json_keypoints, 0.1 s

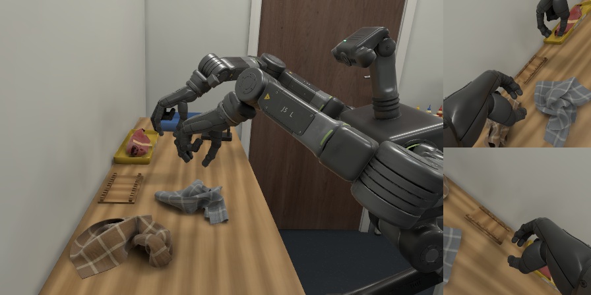R 679 -123 940, 13 7 -99, 98 13 14, 26, tips 15 26 125, 23 67 125, 6 68 125, -10 40 66, -22 39 60. L 601 115 949, 12 -13 -98, -90 41 -16, 26, tips 15 -26 124, 23 -67 125, 6 -67 125, -10 -40 66, -21 -39 60. Base. Camera 625 873 1231, -10 -94 -32, -99 8 6
{"right": {"points": [663.5, -130.9, 1059.2, 656.2, -125.7, 937.3, 701.4, -119.7, 943.6], "thumb": [14.8, 26.5, 124.5], "index": [23.4, 67.3, 125.0], "middle": [6.2, 67.8, 125.1], "ring": [-9.9, 40.3, 66.0], "little": [-21.6, 39.2, 59.6]}, "left": {"points": [586.8, 130.3, 1067.4, 580.4, 124.3, 945.5, 621.8, 105.5, 953.0], "thumb": [15.2, -26.4, 124.3], "index": [23.5, -67.5, 125.5], "middle": [6.3, -67.5, 125.1], "ring": [-9.9, -40.0, 65.9], "little": [-21.1, -39.4, 59.5]}, "base": [0.0, 0.0, 0.000]}

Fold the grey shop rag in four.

{"right": {"points": [668.6, -86.4, 1047.2, 660.0, -81.6, 925.4, 704.8, -74.1, 931.2], "thumb": [15.2, 25.9, 124.2], "index": [23.4, 67.2, 125.0], "middle": [6.2, 67.9, 125.3], "little": [-21.6, 39.3, 59.7]}, "left": {"points": [570.6, 150.3, 1056.3, 562.3, 144.9, 934.5, 601.4, 121.6, 941.6], "index": [23.2, -68.1, 125.5], "middle": [6.3, -67.3, 125.0], "ring": [-10.0, -39.9, 65.9], "little": [-21.6, -39.6, 58.9]}, "base": [0.0, -0.1, 0.000]}
